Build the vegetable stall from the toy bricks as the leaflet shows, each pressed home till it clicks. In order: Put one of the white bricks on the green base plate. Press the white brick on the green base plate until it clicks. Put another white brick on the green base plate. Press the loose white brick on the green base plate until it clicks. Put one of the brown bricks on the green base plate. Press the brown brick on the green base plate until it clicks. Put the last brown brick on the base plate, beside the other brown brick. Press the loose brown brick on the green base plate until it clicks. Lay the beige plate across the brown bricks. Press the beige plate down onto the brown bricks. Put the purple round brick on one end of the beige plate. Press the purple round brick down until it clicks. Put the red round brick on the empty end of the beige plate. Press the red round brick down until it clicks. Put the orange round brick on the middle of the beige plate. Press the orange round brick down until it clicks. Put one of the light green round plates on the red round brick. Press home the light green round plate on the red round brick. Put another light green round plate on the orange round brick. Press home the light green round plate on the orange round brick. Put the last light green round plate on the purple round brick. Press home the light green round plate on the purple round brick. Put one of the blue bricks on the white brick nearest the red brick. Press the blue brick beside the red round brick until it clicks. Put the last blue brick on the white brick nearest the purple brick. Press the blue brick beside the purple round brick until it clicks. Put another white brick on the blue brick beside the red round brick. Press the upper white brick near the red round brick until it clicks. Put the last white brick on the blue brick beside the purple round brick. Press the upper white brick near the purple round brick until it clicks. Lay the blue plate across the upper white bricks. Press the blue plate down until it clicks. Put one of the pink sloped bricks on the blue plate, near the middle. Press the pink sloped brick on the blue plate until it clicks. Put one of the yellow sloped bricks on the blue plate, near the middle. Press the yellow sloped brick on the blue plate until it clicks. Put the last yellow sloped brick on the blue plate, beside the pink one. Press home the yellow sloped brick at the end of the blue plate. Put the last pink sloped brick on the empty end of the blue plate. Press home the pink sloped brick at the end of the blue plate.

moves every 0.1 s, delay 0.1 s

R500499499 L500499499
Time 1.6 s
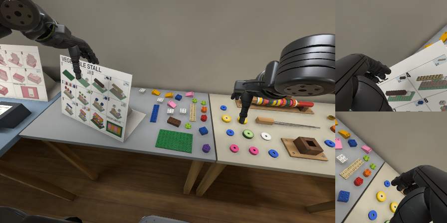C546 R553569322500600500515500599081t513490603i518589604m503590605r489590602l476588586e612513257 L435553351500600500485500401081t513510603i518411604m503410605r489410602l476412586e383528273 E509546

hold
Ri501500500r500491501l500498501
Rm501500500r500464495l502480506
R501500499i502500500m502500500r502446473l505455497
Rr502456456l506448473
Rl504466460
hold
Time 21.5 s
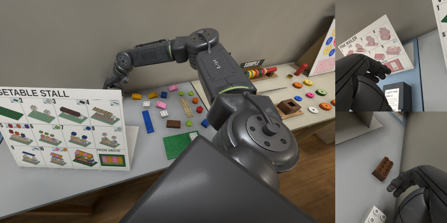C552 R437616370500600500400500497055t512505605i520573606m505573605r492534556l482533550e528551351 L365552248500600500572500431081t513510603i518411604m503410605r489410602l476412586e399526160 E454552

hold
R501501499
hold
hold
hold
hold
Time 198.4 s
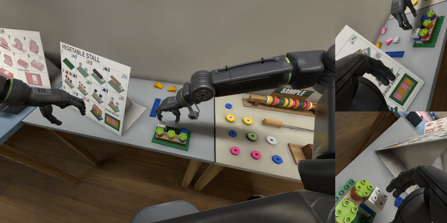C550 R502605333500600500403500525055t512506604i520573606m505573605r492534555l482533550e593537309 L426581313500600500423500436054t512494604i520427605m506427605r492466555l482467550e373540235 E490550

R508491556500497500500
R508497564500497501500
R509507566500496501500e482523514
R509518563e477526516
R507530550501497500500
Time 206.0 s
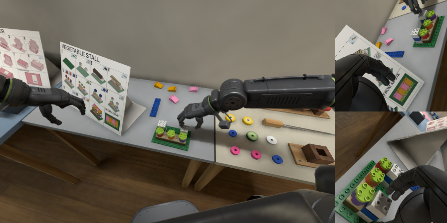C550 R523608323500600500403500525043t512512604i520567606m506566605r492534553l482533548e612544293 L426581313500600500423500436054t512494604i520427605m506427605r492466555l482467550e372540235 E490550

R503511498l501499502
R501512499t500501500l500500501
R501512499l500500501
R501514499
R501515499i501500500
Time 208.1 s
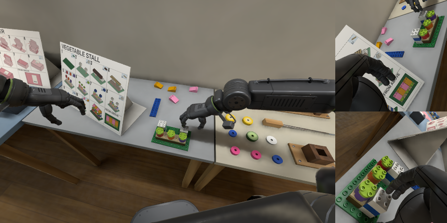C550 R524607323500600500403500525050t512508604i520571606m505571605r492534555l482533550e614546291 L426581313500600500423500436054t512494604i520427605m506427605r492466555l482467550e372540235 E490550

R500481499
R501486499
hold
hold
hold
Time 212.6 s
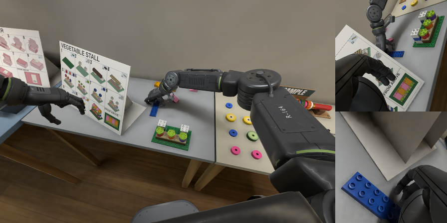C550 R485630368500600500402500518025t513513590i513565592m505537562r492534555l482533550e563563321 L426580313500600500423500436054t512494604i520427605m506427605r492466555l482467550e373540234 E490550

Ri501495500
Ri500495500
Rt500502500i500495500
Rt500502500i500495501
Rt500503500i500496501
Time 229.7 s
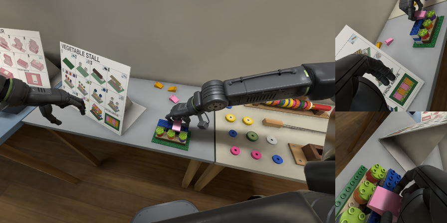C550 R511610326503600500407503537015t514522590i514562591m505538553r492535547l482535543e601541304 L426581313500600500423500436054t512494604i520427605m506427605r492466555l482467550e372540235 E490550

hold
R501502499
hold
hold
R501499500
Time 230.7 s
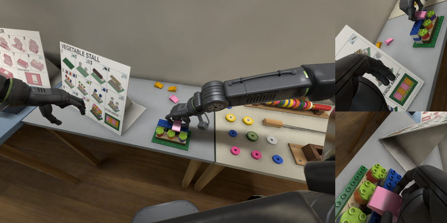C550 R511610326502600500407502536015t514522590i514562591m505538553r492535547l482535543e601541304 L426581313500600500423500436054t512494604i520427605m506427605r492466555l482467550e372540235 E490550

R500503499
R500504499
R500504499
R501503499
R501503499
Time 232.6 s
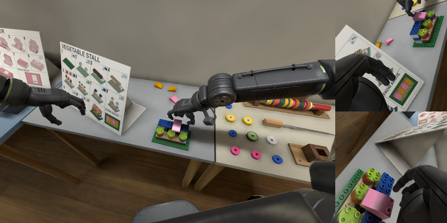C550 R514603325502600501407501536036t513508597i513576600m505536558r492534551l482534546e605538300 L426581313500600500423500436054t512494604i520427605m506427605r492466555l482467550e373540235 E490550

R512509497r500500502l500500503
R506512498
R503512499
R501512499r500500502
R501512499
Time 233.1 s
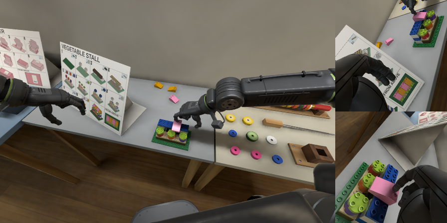C550 R519606324501600501407501536042t513502600i513577600m505536562r492534554l482533550e609541296 L426581313500600500423500436054t512494604i520427605m506427605r492466555l482467550e372540235 E490550

R501514499499500500500i500499500
R501516500
hold
Ri501500502
R502506501
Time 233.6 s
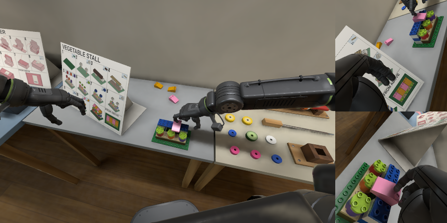C550 R518608325498600502407497536042t513502600i512576598m505536562r492534555l482533550e610543297 L426581314500600500423500436054t512494604i520427605m506427605r492466555l482467550e372540236 E490550

R502498501i502501504
R502490501
R501484500i501501503e498488500
R500485499499500499500
Ri499500500
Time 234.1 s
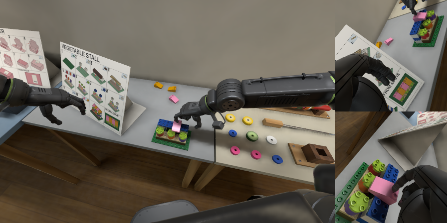C550 R519605324500600500407500536043t513502600i514578602m505536562r492534555l482533550e610541295 L426581314500600500423500436054t512494604i520427605m506427605r492466555l482467550e372540235 E490550

R500494498500500500500i499499499
R501498499
Ri500500499
hold
R500498499t500502497i500498497
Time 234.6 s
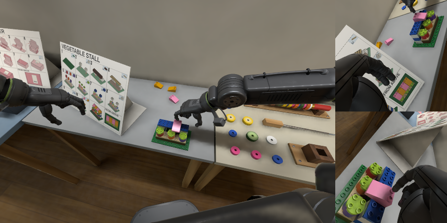C550 R519603324500600500407500536042t513502600i513577601m505536562r492534555l482533550e610540295 L426581313500600500423500436054t512494604i520427605m506427605r492466555l482467550e372540235 E490550

R500487499t500504497i500497499
R500474499t500506500i500494500m500500499r500500499
R499458500t500502496i500498496m500500501r499500500
R498446501t500503500i500496499m500500499
R494443504t500498498i500502498m500500501r500500501e495478498
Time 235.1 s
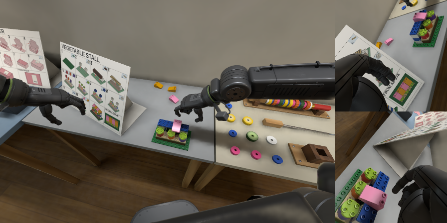C550 R519593324500600500407500536035t513507596i513571597m505536562r491534555l482533550e610537293 L426581313500600500423500436054t512494604i520427605m506427605r492466555l482467550e372540235 E490550

R490447507500499500500t500501500i500499500m500501500e490476503
R486466510500498500500t500507499i501494498m500500498r500500498l500500498
R486486511t500501500i500500499m499500500r500499500l501500500
R489498509t500504499i500497499m500500499r500500499l500500499
R494502505500499500500t499496498i499504499m500500501r500500501l500500501
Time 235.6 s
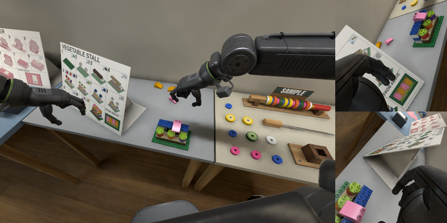C550 R514581328500600500406500535031t513510596i513569596m505537561r492533555l482533549e606531296 L426581313500600500423500436054t512494604i520427605m506427605r492466555l482467550e373540235 E490550

R498501501t500496498
Rm500500501
Rt500498500
Ri500501500
hold
R501495499e500495500 L500495499e501492501
R501487499e500487500 L500486499e501484501
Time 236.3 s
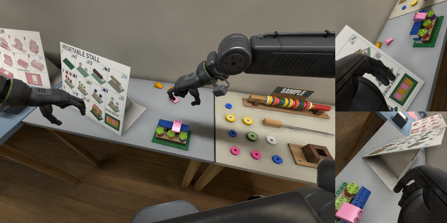C550 R514581329500600500406500534036t513506594i512572595m505537562r492534555l482533550e606531297 L426581313500600500423500436054t512494604i520427605m506427605r492466555l482467550e372540235 E490550

R501477499e499478500 L501476499e501476501
R500469499e499473500 L501469499e501472501
R500467499e499472500 L501467499e500472501
R500469499e499472500 L500469499e500472501
R500472499e500473500 L500472499e500473501
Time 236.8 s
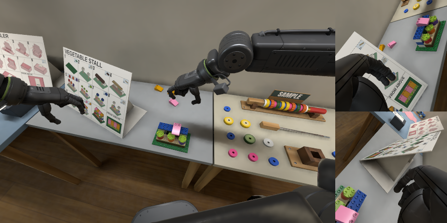C550 R514579329500600500406500534036t513506594i512573595m505537562r492534555l482533550e605530296 L426579313500600500423500436054t512494604i520427605m506427605r492466555l482467550e373539235 E490550

R501477499e500475501 L500477499e500474501
R501485499e500481501 Le500480501
hold
hold
hold
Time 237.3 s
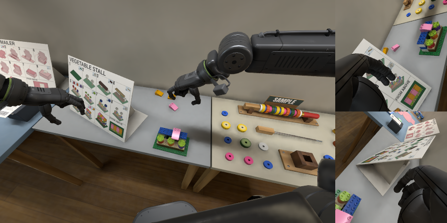C550 R514581329500600500406500534036t513506594i512573595m505537562r492534555l482533550e606530296 L426581313500600500423500436054t512494604i520427605m506427605r492466555l482467550e373539235 E490550

hold
B500501500
B496508502
B489522506
L498499497 B482536509
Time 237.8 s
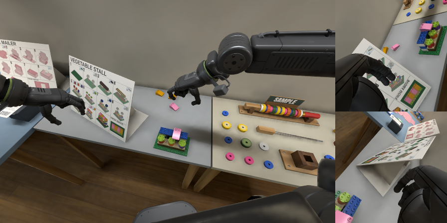C550 R513581328500600500406500534036t513506594i512573595m505537562r492534555l482533550e605530296 L426580313500600499423499436054t512494604i520427605m506427605r492466555l482467550e372539234 E490550

B478544511
B477545511
B480539510
B486527507
B495511503
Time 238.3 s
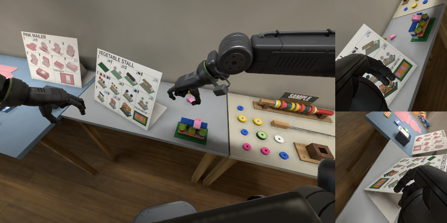C550 R514580329501600501406501534036t513506594i512573595m505537562r492534555l482533550e609530298 L427581314501600500423501436054t512494604i520427605m506427605r492466555l482467550e376539237 E490550

B506501502
B520499504
B533501506
B543503508
B548504510
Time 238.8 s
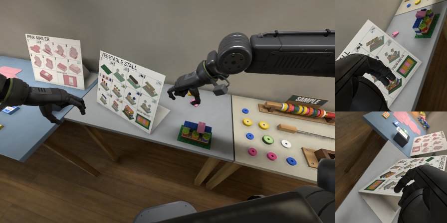C550 R513580329500600500406500534036t513506594i512573595m505537562r492534555l482533550e605530295 L426580314500600500423500436054t512494604i520427605m506427605r492466555l482467550e372539234 E490550

B549504511
B545503510
B538502508
B527501505
B513501502
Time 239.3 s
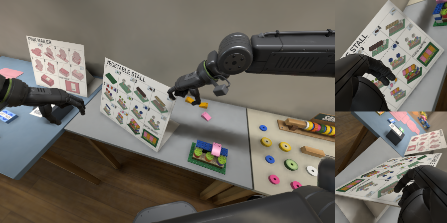C550 R514581328500600500406500534036t513506594i512573595m505537562r492534555l482533550e606530295 L426581313500600500423500436054t512494604i520427605m506427605r492466555l482467550e373539233 E490550

hold
hold
hold
hold
hold
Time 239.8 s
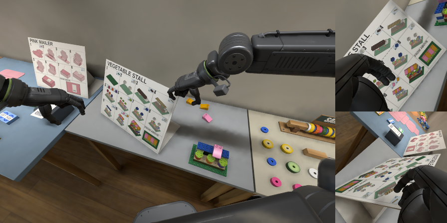C550 R514580329500600500406500534036t513506594i512573595m505537562r492534555l482533550e605530297 L426580314500600500423500436054t512494604i520427605m506427605r492466555l482467550e372539235 E490550

hold
hold
hold
hold
hold
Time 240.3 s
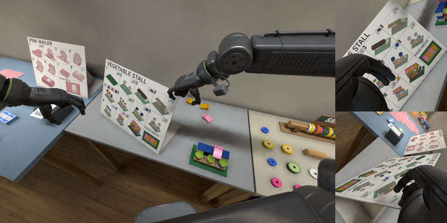C550 R514581329500600500406500534036t513506594i512573595m505537562r492534555l482533550e606530296 L426580313500600500423500436054t512494604i520427605m506427605r492466555l482467550e373539235 E490550

hold
Rt500499501i500501502m500500502
Rt501496506i502506507m500501513
Rt503490509i504512509m499516533
Rt499486508i506513507m499537540
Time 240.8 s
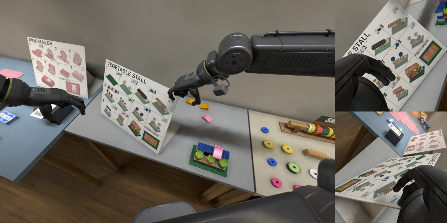C550 R514581329500600500406500534045t514502600i514580602m505538577r492534555l482533550e606530296 L426580313500600500423500436054t512494604i520427605m506427605r492466555l482467550e373539235 E490550

Rt501489504i505509503m500545529
Rt499494500i504503500m501535511
Rt500498499i502501500m501520500
Rm501511499
hold
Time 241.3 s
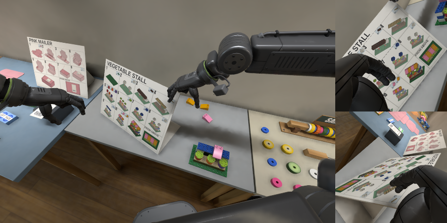C550 R514581329500600500406500534081t513490603i520588605m505587605r492534555l482533550e606530296 L426581313500600500423500436054t512494604i520427605m506427605r492466555l482467550e373539235 E490550

hold
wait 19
R502500498t500501501i500499500m500499500
R509502495500498500500t500507502i500495501m500495500
R518505492500496500500i500495501
R529510493500494500500t500505501i500497500m500495500
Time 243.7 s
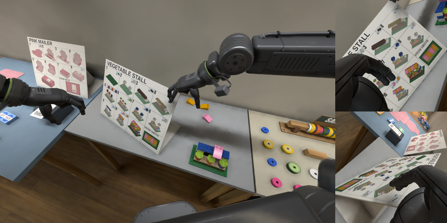C550 R516581328500600500405500532077t513495605i519582606m505586605r492534555l482533550e608531295 L426581313500600500423500436054t512494604i520427605m506427605r492466555l482467550e373539235 E490550

R538516498500493500500i501500499m500496500
R542523509i501502499
R542529520i501503498m500499500
R539534533i500504498
R536539543500500500500i500505498e501514502
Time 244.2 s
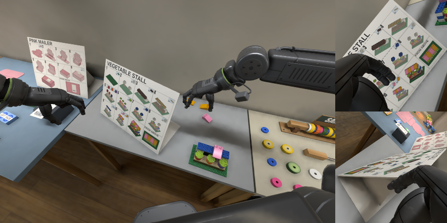C550 R530590332500600500404500526072t513496605i520579607m505582605r492534555l482533550e615541288 L426580313500600500423500436054t512494604i520427605m506427605r492466555l482467550e372539235 E490550

R534542552500502500500t500505501i500506499m500497501e494510511
R532544558t499500500i500506498m500500501
R531546561501503499500i500502499m500501500
R529546562501504499500t500498499m500501499
R528547562501504499500t500506501m500497500
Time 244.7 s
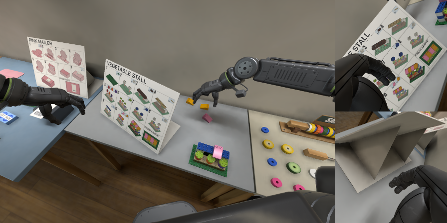C550 R543607354500600499404500529073t512497605i520583606m505582605r492534555l482533550e611546294 L426580313500600500423500436054t512494604i520427605m506427605r492466555l482467550e372539235 E490550

R527548562t501514501i500496501m500493500r500500497l501500498
R525550559501503500500t500499500i500499500m500501500r500500501l501500500
R523550555r500500501l500500501
R518546543e463532528
R512540531502500500500i500501499
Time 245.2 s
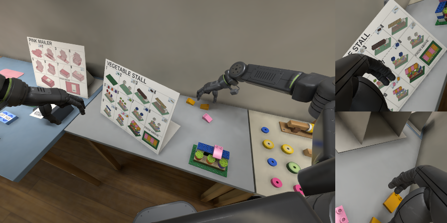C550 R552625375500600498405500532070t512499605i520581606m505581605r492534555l482533550e601555304 L426580313500600500423500436054t512494604i520427605m506427605r492466555l482467550e372539234 E490550

R506530518
R502522508
R500513503
R500506500
hold
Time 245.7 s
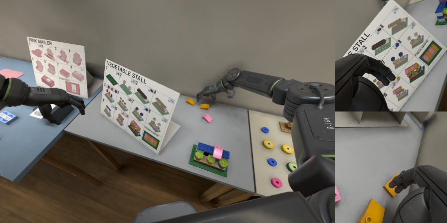C550 R555635382499600500405499532072t512497605i520582605m505582605r492534556l482533550e593563310 L426580313500600500423500436054t512494604i520427605m506427605r492466555l482467550e373539234 E490550

R500500499
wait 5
R499499499
hold
hold
hold
R501507499500500499500t500501500i500496500m500497500
R502515499499500498500t500503500i500494500m500495500
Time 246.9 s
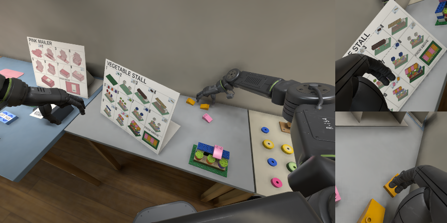C550 R554636382500600500405500532073t512497605i520582605m505582605r492534556l482533550e593564310 L426580313500600500423500436054t512494604i520427605m506427605r492466555l482467550e373539234 E490550

R502521499i500494500m500495500
R501522499t500503500i500494500m500495500
R501519499500501499500t500503499i500494500m500495500
R500514499t500503500i500494500m500495500
R500508499t500503500i500494500m500495500
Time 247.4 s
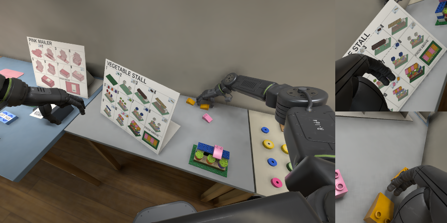C550 R555643382501600499405502532059t513502605i520572605m505574605r492534556l482533550e589569311 L426580313500600500423500436054t512494604i520427605m506427605r492466555l482467550e373539234 E490550

Rt500505500i500495500m500495500
Ri500495500m500495500
Rt500504500i500495500m500495500
Rt500504500i500495500m500495500
Rt500501500i500498500m500495500
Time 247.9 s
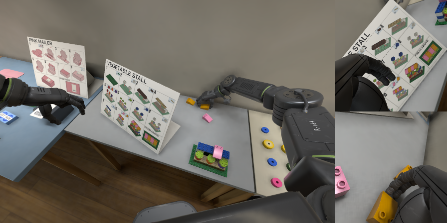C550 R555644382501600500405502532048t513507605i520565605m505569605r492534556l482533550e589569311 L426580313500600500423500436054t512494604i520427605m506427605r492466555l482467550e373539234 E490550

Rt500499500i500501500m500495500
Rt500499500m500495500
Rm500495500
Rm500498500
Rt500506500i500498500r500500499l501500499
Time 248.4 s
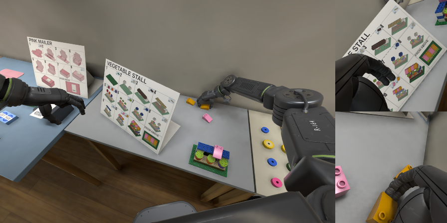C550 R555644382501600500405502532047t512505605i520565605m505564605r492534556l482533550e589569311 L426580313500600500423500436054t512494604i520427605m506427605r492466555l482467550e373539235 E490550

Rt501512499i500495499m500497499r500500498l501500498
Rt501516499i500493499m500495499r500500497
Rt501514499m500494499l501500498
R501499498t500514499i499492500m500492499r500500498l500500498
R501489498i499492499r500500498l500500498
R501475498m500492498r500500498l500500498e508481499
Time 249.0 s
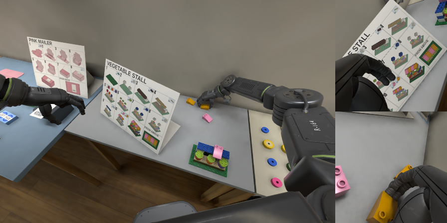C550 R555644382502600499405502532043t513508605i520564605m505564605r492534552l482533547e589569311 L426580313500600500423500436054t512494604i520427605m506427605r492466555l482467550e373539234 E490550

R500458496500498500500r500500498l500500498
R499444493500496500500
R498436485500492501500t501515498r500500498l500501498
R496433475500486501500
R494441460500477501500e526471483
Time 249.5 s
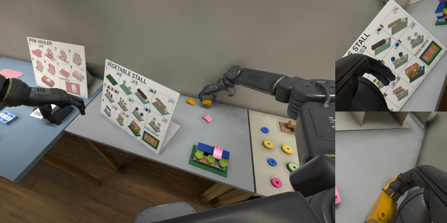C550 R555627379502600500404502527043t512508604i520563605m506563605r492534550l482534545e597557308 L426580313500600500423500436054t512494604i520427605m506427605r492466555l482467550e373539234 E490550

R492453446500469501500r500501498l500501499e525478480
R489470434499462501500e523485479
R488484426499457501500e520492481
R487493422499455501500e517496483
R487497421499453501500r499501499e513499487
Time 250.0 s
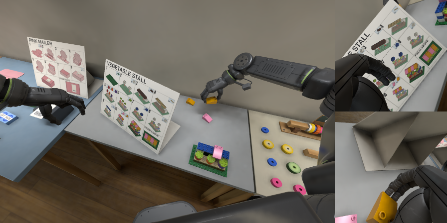C550 R551612357501600501401501483043t512508604i520563605m506563605r492534548l482535543e607550299 L426580313500600500423500436054t512494604i520427605m506427605r492466555l482467550e372539234 E490550

R487499421499453500500e510499489
R487500421499453500500e507499492
R487501420498453500500e504496495
R487502422498454500500e502494498
R488507427498458500500e497493503
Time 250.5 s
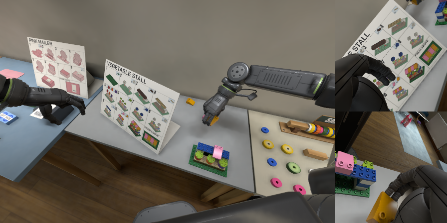C550 R545612327500600501430501429043t512508604i520563605m506563605r491535547l482535543e610549295 L426581313500600500423500436054t512494604i520427605m506427605r492466555l482467550e372539235 E490550

R490512437499463500500e492492508
R493518455499473500500e491496510
R496520472e492499509
R498516486499492501500e495503506
R500510493
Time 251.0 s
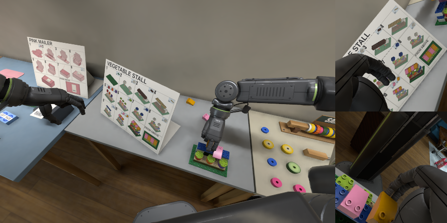C550 R542618308501600501463501407043t512508604i520563605m506563605r491535547l482535543e608548298 L426581313500600500423500436054t512494604i520427605m506427605r492466555l482467550e373539235 E490550

hold
hold
hold
hold
R500505499
R500511499
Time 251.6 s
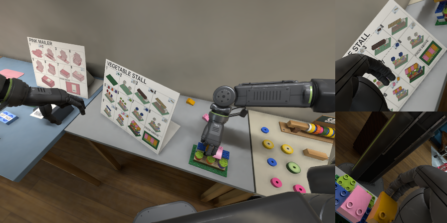C550 R542620307500600500465500406043t512508604i520563605m506563605r491535547l482535543e608549298 L426581313500600500423500436054t512494604i520427605m506427605r492466555l482467550e373539235 E490550

R501516498
R503517498
R503513498
R502509499
R501506499
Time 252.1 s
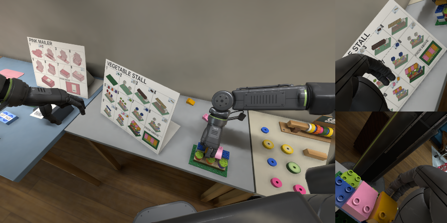C550 R542625306500600500465500406043t512508604i520563605m506563605r491535547l482535543e608551299 L426581313500600500423500436054t512494604i520427605m506427605r492466555l482467550e373539235 E490550

R500505499
R500504499
R500504499
hold
hold
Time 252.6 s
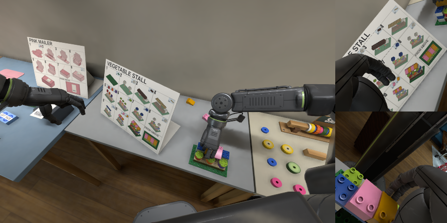C550 R543627306500600500465500406043t513508604i520563605m506563605r491535547l482535543e607552299 L426581313500600500423500436054t512494604i520427605m506427605r492466555l482467550e373539235 E490550

hold
Rt501508500i500497500m500497500
R501501499t500499500i500499500m500499500
R501500499i500501500m500501500
R501498499t500498500i500502500m500502500
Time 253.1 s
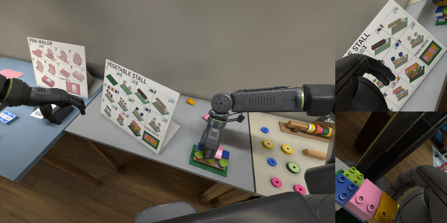C550 R543627306500600500465500406045t513506604i520564605m506564605r491535547l482535543e607552299 L426581313500600500423500436054t512494604i520427605m506427605r492466555l482467550e373539235 E490550

R500492500t500498500i500502500m500502500
R500484500t500498500i500503500m500503500
R501477502t500496500i500508500m500508500r500500502l500500501
R503474505t500499500i500508500m500508500r500499503l501498503e502487497
R506479514t500501500r500499506l500498504e499490500
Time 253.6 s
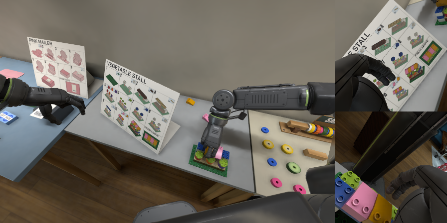C550 R543622307500600500465500406054t513503604i520570605m506570605r491535548l482535544e608551298 L426581313500600500423500436054t512494604i520427605m506427605r492466555l482467550e373539235 E490550

R509487522l500499502
R510495526i500501500l500500501
R510500527r500500502l501500501
R509504521
R506507514r500500502l500500501
